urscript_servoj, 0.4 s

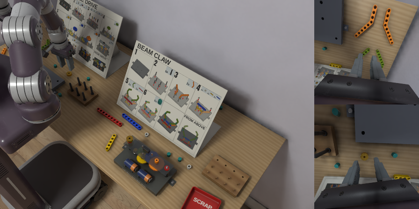R joints -44 36 32 86 1 26 31, 350 92 54, -1 0 -100, -22 98 0, 40. L joints 39 8 36 114 0 22 -39, 287 372 136, 0 -1 -100, -1 100 -1, 23. Torso joints 648. Base. Camera -176 -881 1029, 49 40 -78, 64 -77 0
servoj([-0.7655, 0.6326, 0.5540, 1.5035, 0.0137, 0.4536, 0.5360]) # right
rq_move(145) # right
servoj([0.6804, 0.1393, 0.6293, 1.9868, 0.0058, 0.3895, -0.6802]) # left
rq_move(192) # left
set_torso([0.648])
set_base([0.000, 0.000, 0.0000])

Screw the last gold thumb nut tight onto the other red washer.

servoj([-0.7613, 0.6372, 0.5667, 1.5097, 0.0147, 0.4282, 0.5327]) # right
servoj([0.6802, 0.1400, 0.6290, 1.9859, 0.0056, 0.3902, -0.6798]) # left
